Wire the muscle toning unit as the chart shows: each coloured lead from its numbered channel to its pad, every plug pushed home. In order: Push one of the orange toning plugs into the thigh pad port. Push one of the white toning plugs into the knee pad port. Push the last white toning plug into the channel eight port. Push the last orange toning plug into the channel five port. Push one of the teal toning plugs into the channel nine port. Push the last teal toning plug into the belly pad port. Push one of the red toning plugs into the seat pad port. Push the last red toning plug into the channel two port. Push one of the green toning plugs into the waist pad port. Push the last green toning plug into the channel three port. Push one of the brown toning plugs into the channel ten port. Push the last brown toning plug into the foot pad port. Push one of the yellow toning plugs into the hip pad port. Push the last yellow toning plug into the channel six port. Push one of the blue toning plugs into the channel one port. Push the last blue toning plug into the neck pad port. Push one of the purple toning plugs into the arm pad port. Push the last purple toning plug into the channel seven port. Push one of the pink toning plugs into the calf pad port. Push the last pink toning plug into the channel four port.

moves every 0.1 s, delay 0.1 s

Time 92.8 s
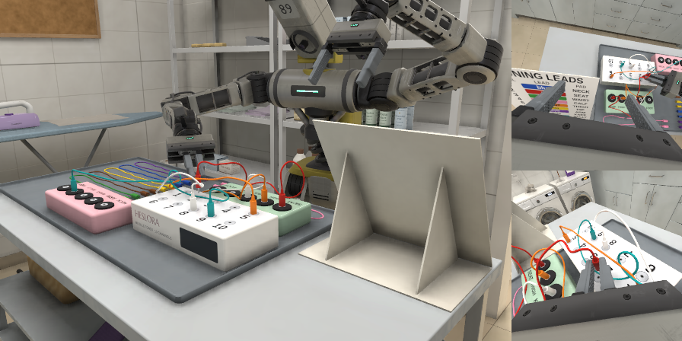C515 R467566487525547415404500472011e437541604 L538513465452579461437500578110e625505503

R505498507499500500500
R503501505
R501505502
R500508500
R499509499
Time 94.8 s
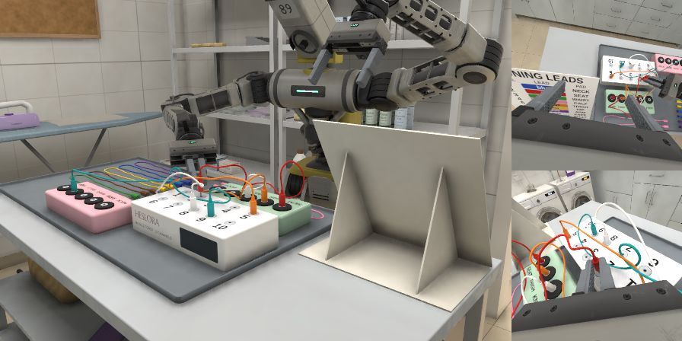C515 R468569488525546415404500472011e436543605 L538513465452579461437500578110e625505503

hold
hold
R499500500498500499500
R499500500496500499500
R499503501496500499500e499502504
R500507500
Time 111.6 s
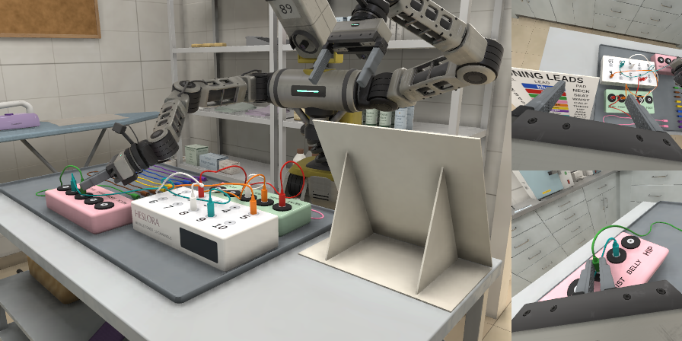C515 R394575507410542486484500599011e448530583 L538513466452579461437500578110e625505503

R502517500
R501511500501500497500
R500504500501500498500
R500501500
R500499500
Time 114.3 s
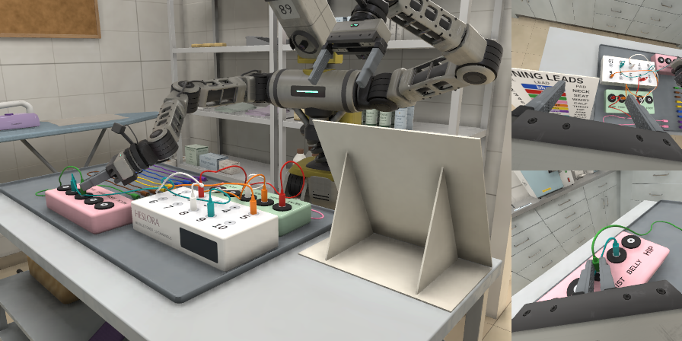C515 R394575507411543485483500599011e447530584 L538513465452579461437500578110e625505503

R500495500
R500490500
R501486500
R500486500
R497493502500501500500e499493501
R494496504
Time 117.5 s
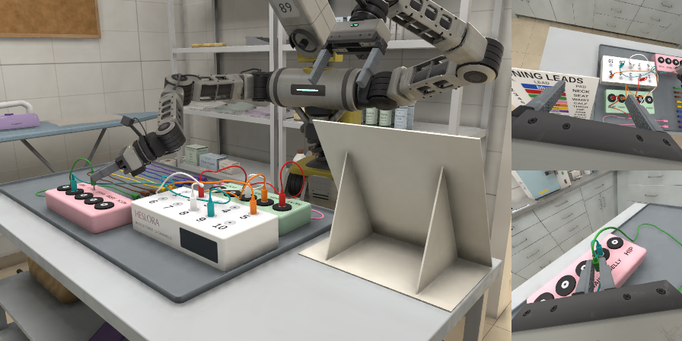C515 R397572515411543486484500599011e441525592 L538513465452579461437500578110e626505503

R492499479
R494499485
R496499492
R499500497
R500500499
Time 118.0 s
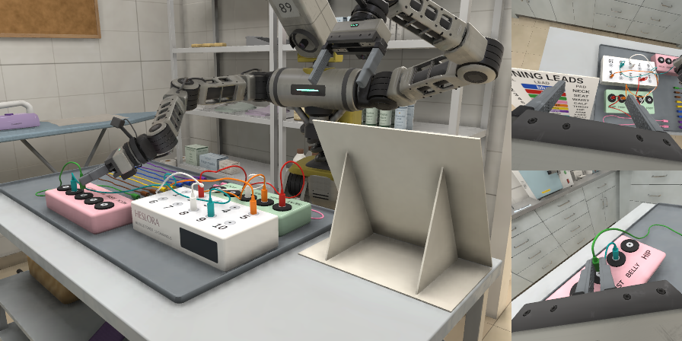C515 R394572508411544486484500599011e447527585 L538513465452579461437500578110e626505503

hold
hold
R501501500
R501502500
R501505500
R500508500
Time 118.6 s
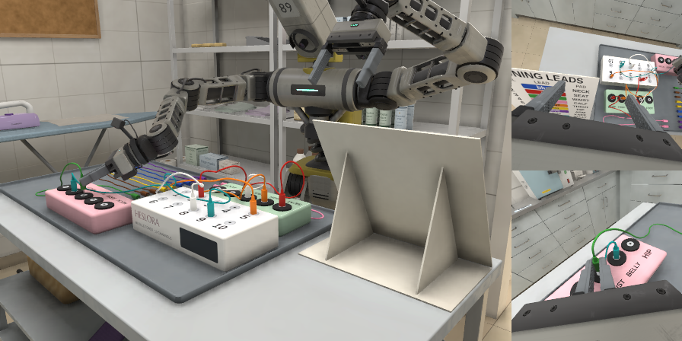C515 R394572507411543486484500599011e447528584 L538513465452579461437500578110e626505503

R500511500
R501515500
R501517500501499497500
R501517500
R502518500
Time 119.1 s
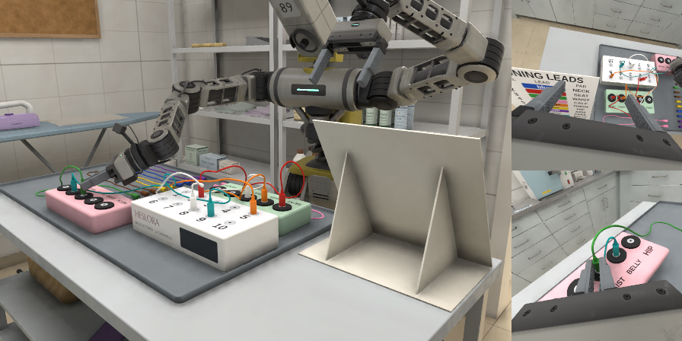C515 R394575507411542485484500599011e448530584 L538513466452579461437500578110e626505503

R503515500501500496500
R502508500501500497500
R501502500500500498500
R501499500500500499500
R501497500
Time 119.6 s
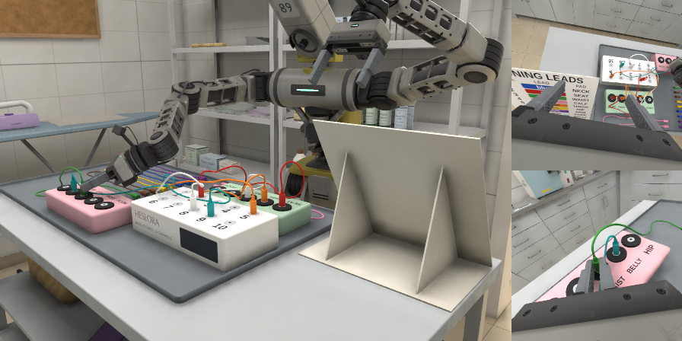C515 R394576507411543486484500599011e448530584 L538514465452579461437500578110e626505503

hold
hold
hold
R501504500500500499500
R502511500501500498500
R502514500
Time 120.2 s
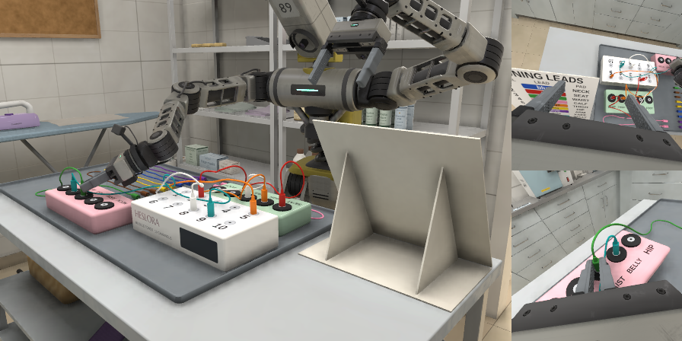C515 R394576507411543486484500599011e447530584 L538513466452579461437500578110e626505503

R503514500
R502509500e500498500
R501503500500500498510
R501502500
R500500500
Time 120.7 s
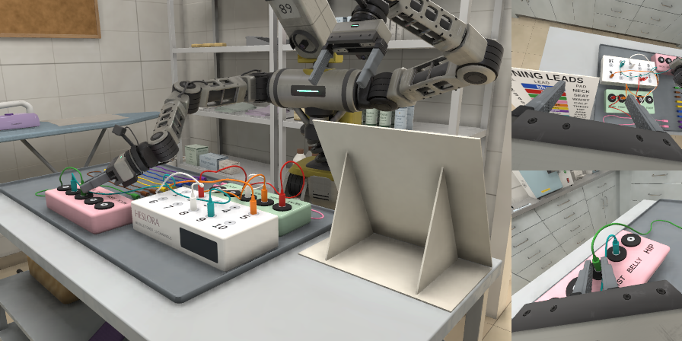C515 R394577507411543486484500599021e448530583 L538514465452579461437500578110e625505503

hold
R501498500
R508495501
R516488503500501499500
R518479506501505493500
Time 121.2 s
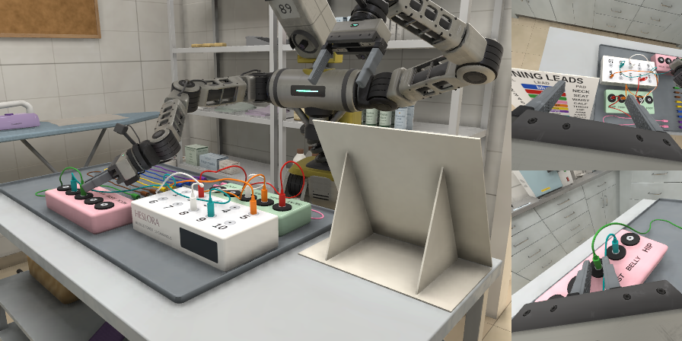C515 R396575508411544486484500599021e447529584 L538513465452579461437500578110e625505503

R516473509501510487500
R511467511501514481500
R508465512500517476500
R509470517498518474500
R511478522497518475500
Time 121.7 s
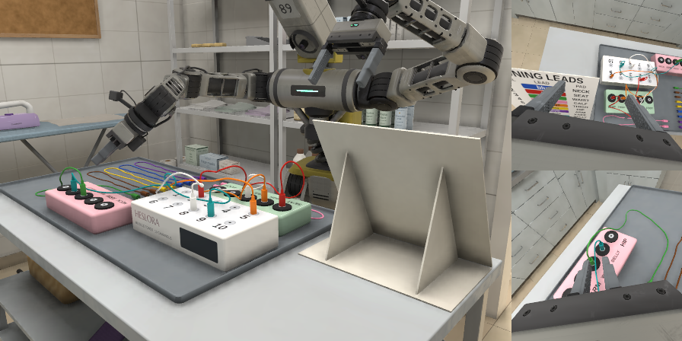C515 R403559513428569505507501600021e449519583 L538513465452579461437500578110e625505503

R511485526495518476500
R512489527493518476500
R513495528492518476500
R513500529491518477500
R513508529489518478500
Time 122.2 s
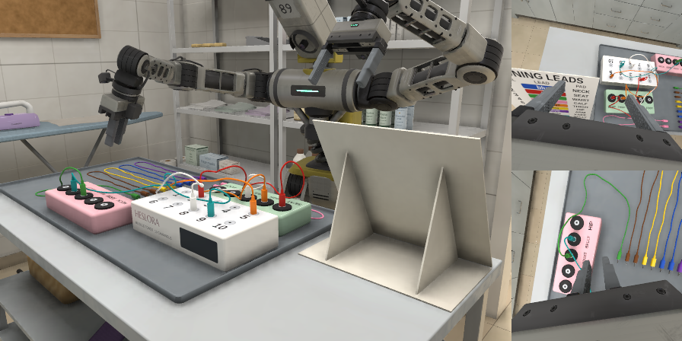C515 R409553527469594513539501592021e446514588 L538513465452579461437500578110e625505503

R512515529488518478500
R511524525486518479500
R509529520485518480500
R506527513488515485500
R502520507491510490500
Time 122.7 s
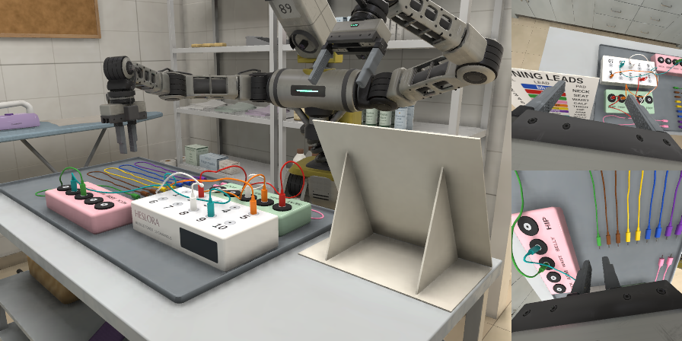C515 R414562539505600495564501577021e433523609 L538513465452579461437500578110e625505503

R501511502495505495500
hold
hold
hold
R501514500494500494500
R501528500489501489500
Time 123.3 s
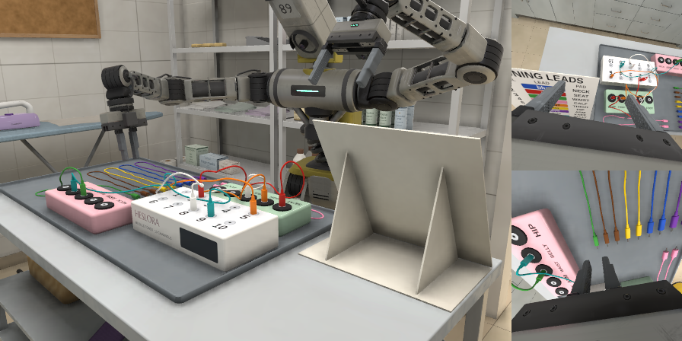C515 R415567541513598486571500570021e431528615 L538513465452579461437500578110e625505503

R499535501487501487500
R500533500486501487500
R501532501485501487500
R500532501486502488500
R500527500492501493500
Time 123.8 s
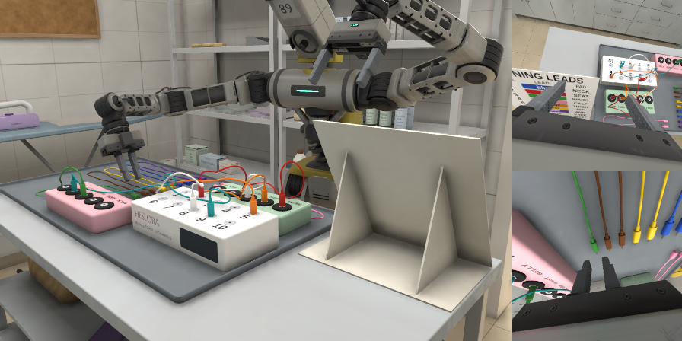C515 R416583541534587465572500569021e431539624 L538513465452579461437500578110e625505503

R500521500
R501513499499500500500
R500508500
hold
R500501500500500500479
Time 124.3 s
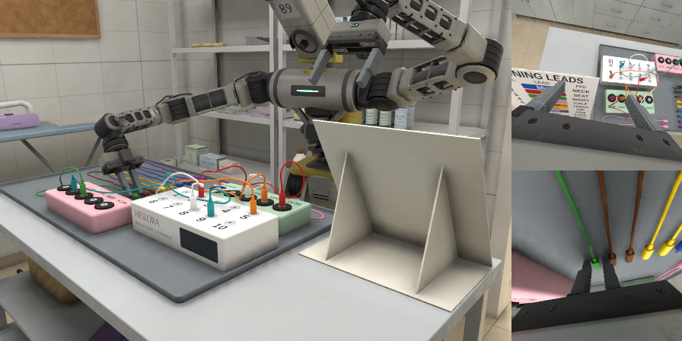C515 R415593541539582458573500568021e432545626 L538513465452579461437500578110e625505503

hold
hold
hold
R500499500
R500493500502498501500
R501485499503494502500
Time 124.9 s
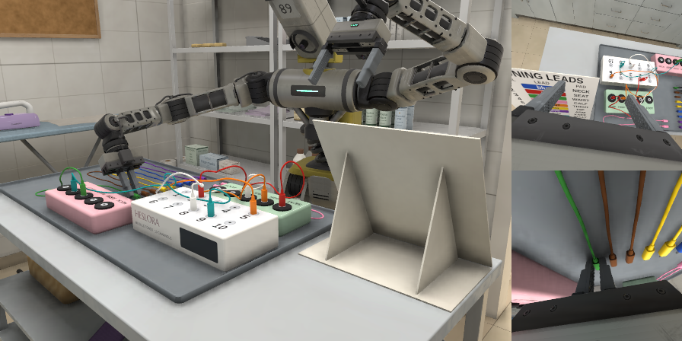C515 R415593541539582458573500568011e432545626 L538513465452579461437500578110e625505503

R504473496506487506500
R507464493508480510500
R509457489509476513500
R510455488509475514500
R512456487508475515500
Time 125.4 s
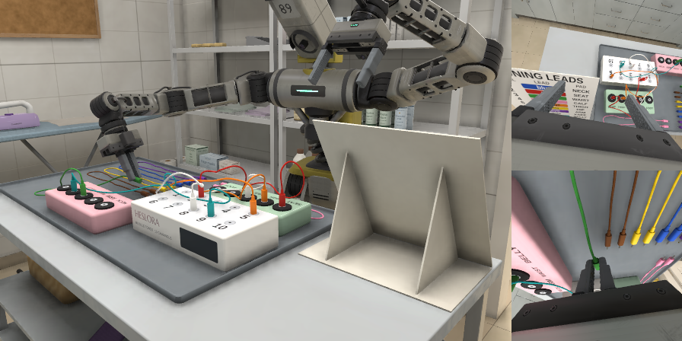C515 R417580539537589474556500583011e432535614 L538513465452579461437500578110e625505503

R513459486506475515500
R516465483504475516500
R519471480503476516500
R522477477502476516500
R523481474500475516500
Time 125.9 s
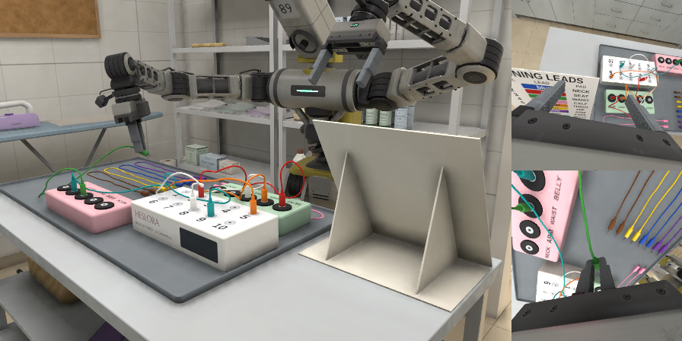C515 R426558530514599498509500600011e438521598 L538513465452579461437500578110e625505503

R525486472498475516500
R528490470497475516500
R530495467495475516500
R532498465494475515500
R532500464492475514500
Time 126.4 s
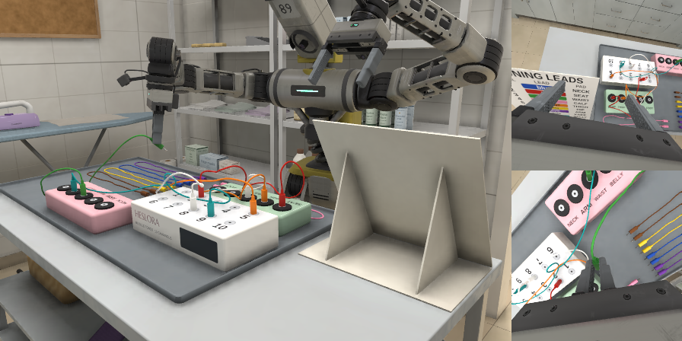C515 R440551515485599494463500593011e445515588 L538513465452579461437500578110e625505503

R532500464491475513500
R532500465490476513500
R533500465489476512500
R535500464487474511500e506501493
R535500464486473509500
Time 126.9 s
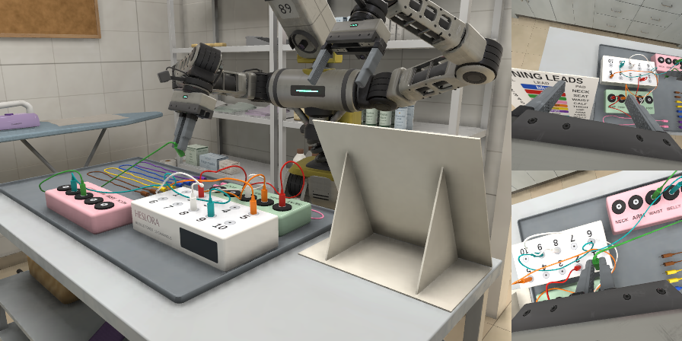C515 R456552497469590468427499568011e450515582 L538513466452579461437500578110e625505503

R534501466485474508500
R530505468484475507500
R525510472484475505500
R520514476484475504500
R512521485485476503500
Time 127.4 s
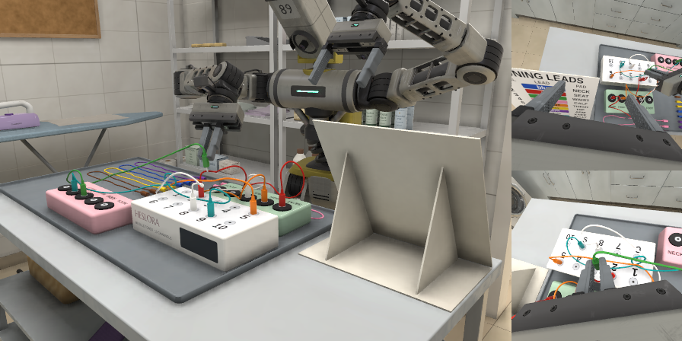C515 R474554480481572434404500527011e451521580 L538513465452579461437500578110e625505503

R506526494486479501500
R501525499491487500500
R500519500496494500500
R501510500
R500504500
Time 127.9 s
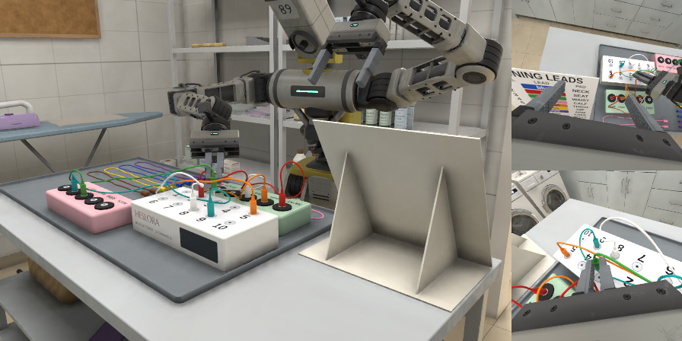C515 R477565476502558418400500498011e445533587 L538513465452579461437500578110e625505503

R500501500500500500500
hold
hold
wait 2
R502502506498500500500
R504505510497500500500
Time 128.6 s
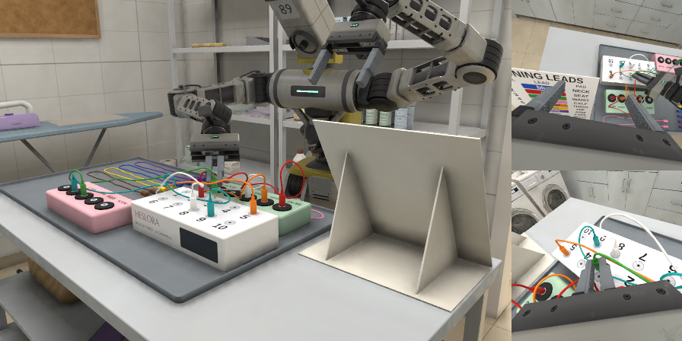C515 R477566476502557418400500497011e445534587 L538513465452579461437500578110e625505503

R503506508
R502506503499500500500
R500507500
R500508500
R500511500e501502499
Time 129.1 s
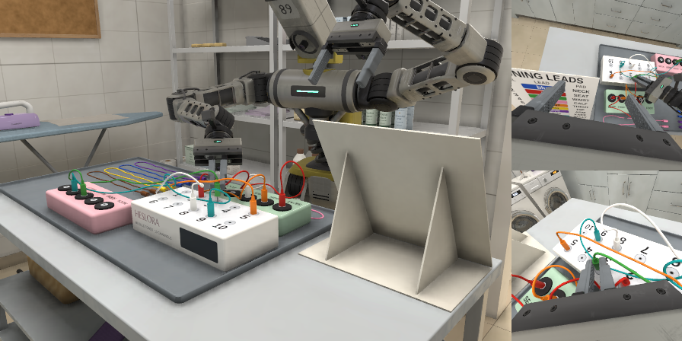C515 R478569479502555416400500497011e444537589 L538513465452579461437500578110e625505503

R500515500502500500500
R499517501503500499500
R498518501504501499500
R498519502
R498516503
